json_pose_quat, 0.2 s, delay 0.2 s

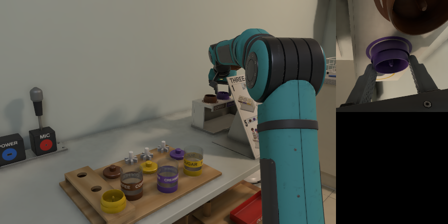R 546 -793 974, 12 -57 -81, 98 20 0, 50. Camera 113 316 1249, 52 -79 -31, -83 -56 2
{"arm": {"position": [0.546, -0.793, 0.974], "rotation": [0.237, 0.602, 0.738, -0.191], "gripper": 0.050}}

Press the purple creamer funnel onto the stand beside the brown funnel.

{"arm": {"position": [0.546, -0.793, 0.975], "gripper": 0.063}}
